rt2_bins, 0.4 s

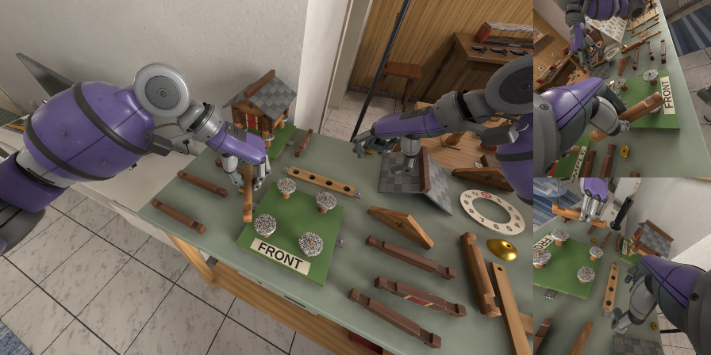R 493 -237 142, 0 0 -100, 63 77 0, 37, tips 15 11 113, 15 83 113, 6 44 74, -10 40 66. L 456 38 123, 0 -1 -100, -5 100 -1, 11, tips 15 -32 124, 24 -58 126, 6 -58 125, -11 -43 55. Base. Head 0 48. Camera 184 0 441, 67 0 -74, 0 -100 0

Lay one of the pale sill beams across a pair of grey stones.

0 131 120 127 128 128 128 157 128 128 128 128 128 128 128 128 128 128 128 128 125 99 125 128 128 69 255 128 128 128 128 128 128 128 128 128 128 128 128 128 128 128 128 128
